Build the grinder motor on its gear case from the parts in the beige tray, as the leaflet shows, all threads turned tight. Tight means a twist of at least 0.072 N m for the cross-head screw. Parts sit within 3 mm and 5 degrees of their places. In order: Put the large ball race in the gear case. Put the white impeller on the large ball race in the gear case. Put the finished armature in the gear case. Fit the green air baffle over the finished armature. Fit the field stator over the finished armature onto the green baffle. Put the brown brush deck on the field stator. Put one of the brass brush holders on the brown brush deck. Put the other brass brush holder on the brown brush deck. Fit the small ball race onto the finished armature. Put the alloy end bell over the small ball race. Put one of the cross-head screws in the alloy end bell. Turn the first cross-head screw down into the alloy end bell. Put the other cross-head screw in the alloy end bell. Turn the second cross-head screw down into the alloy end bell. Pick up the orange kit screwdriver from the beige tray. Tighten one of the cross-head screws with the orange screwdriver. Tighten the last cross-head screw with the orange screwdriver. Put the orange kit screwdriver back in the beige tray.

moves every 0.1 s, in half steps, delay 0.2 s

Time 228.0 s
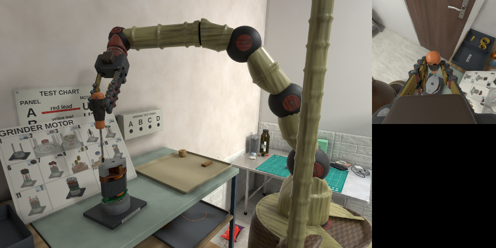C512 R439520413493570429400500509033e546479442

R504504498
R504504498
hold
hold
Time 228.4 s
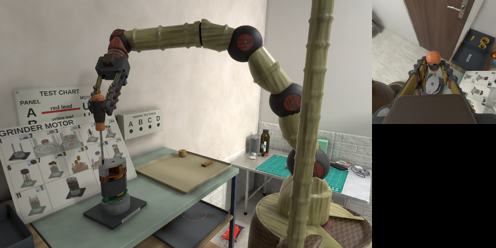C512 R439522413493570429400500510033e547478442

R504498500500504500500
R504502500500518500500
R508508498500532500500
R511512499502540499500
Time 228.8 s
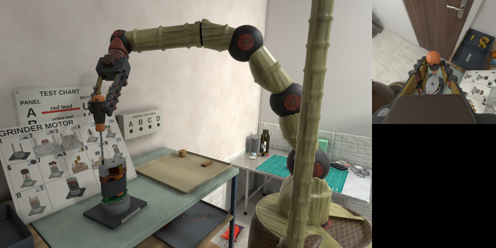C512 R439522413491569429401500512033e547478442

R510512498501540497500
R505512497500538496500
R505512497499538494500
R505512497499540494500
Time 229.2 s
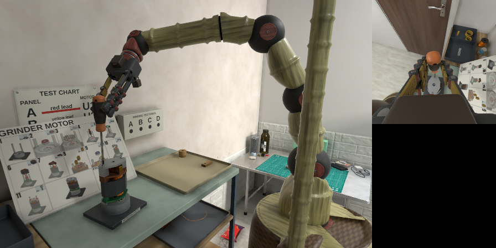C512 R440523413472569433407498536033e561472439

R509512496500540496500
R508512494502538495500
R508510494501538493500
R506510495499540494500
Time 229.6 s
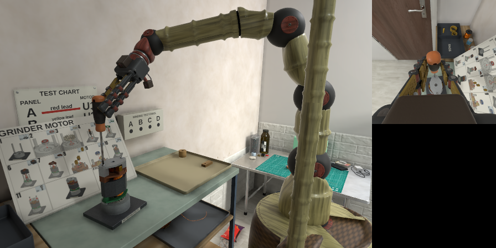C512 R441523413453568444423498563032e574468435

R506512495497540495500
R508512494498538496500
R507510492498538496500
R506510493497538495500
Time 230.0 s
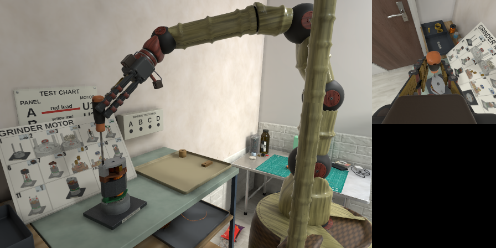C512 R441523412439568459444499583032e585466432

R506512493497540495500
R506510493496540495500
R505510491496538497500
R505510491496538495500
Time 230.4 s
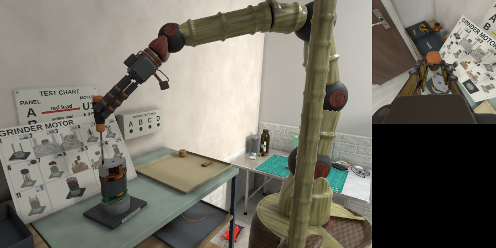C512 R442523411430568478470499595032e592464430

R505510491496538495500
R503510492495538498500
R502510490495540498500
R502508490495540498500
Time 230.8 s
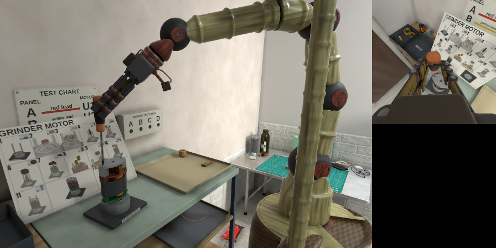C512 R442523410427569498497499600032e594464429

R500508491495540498500
R501508493494538501500
R501506493494538501500
R499506494494540501500
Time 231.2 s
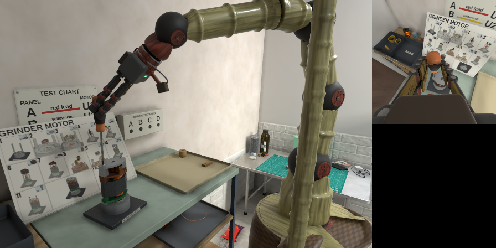C512 R442523409429569516522500598032e590465427

R497506493496540500500
R497506493496540500500
R497504495495540503500
R498504496495540503500
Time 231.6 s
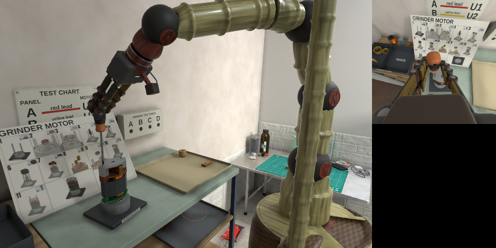C512 R442523408437569535548500588032e582466423

R498504496495540504500
R498502496495540504500
R496502497497540504500
R496502497497540504500
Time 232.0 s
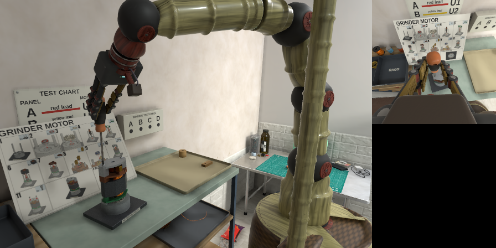C512 R441523407451570552573500568032e571469416

R496500497497542504500
R496500497498542505500
R497500499498542505500
R497500499498540505500
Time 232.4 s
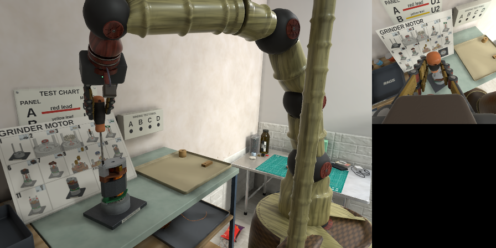C512 R440523406468570563589500545032e558475409

R498500501498536505500
R500500500498522505500
hold
hold
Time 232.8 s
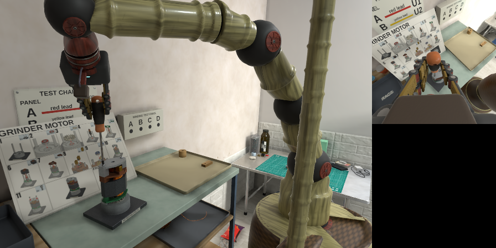C512 R439523406485571569598500521032e545482403

R504496500500494504500
R504494498499488503500
R504488498500490504500
R502480499
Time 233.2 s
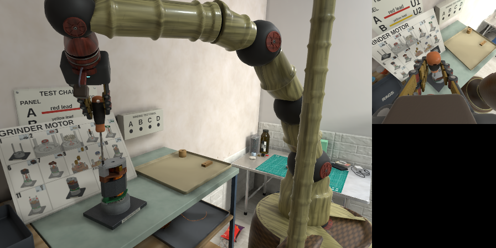C512 R440523406484570569598501522032e545482403

R502478499499498503500
R504484500
hold
R504494500
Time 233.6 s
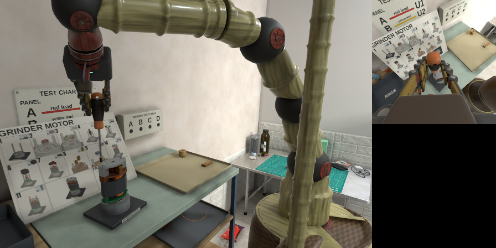C512 R439520406479571568596503527032e548481404

hold
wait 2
R508474503
R515454508501498497500
R533444524501490484500
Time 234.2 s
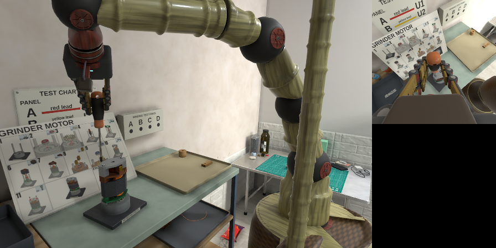C512 R439520406479571568596503527032e548480404

R553454542503482472500
R561492551503476463500
R562534553503472454500
R561564551502468448500
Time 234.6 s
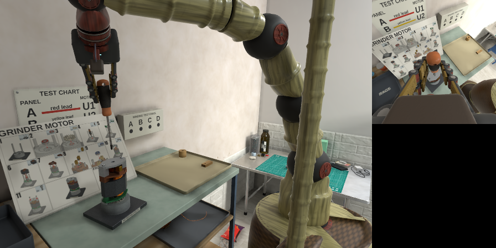C512 R443512409481571567595495532032e552477408

R560572549501466445500
R560574549497464442500
R560568547495462443500
R557566546493460443500
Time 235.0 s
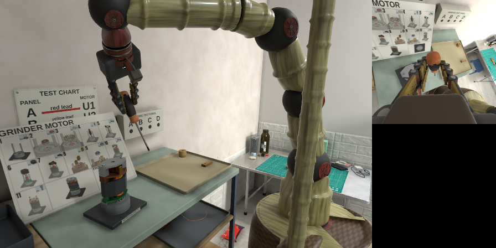C512 R457523422492575565575461553032e560473414

R556564544493460443500
R553562543492460444500
R553562543490460445500
R555560543485460445500
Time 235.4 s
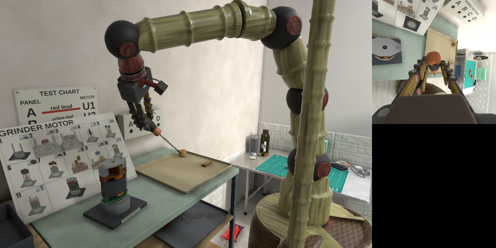C512 R468536430504578562541442570032e564471419

R556564544484460446500
R557564546484460446500
R557566546482460447500
R560568547480460448500
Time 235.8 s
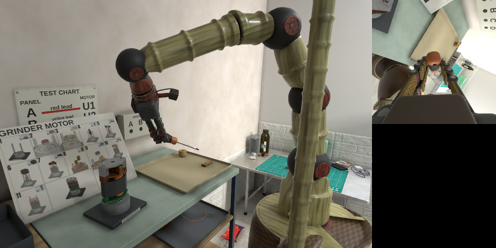C512 R480552441519579558489443581032e565471422

R563572550478462448500
R567578553477462451500
R567582555476464454500
R561582551478470462500
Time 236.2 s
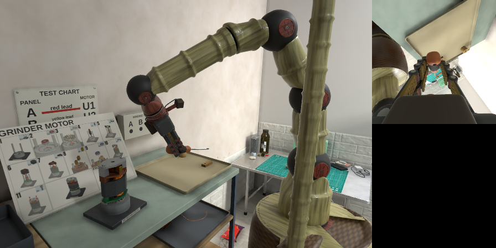C512 R491567451532577554447467578032e564472426

R550578541482476471500
R533572524490486483500
R519564513
R509552505
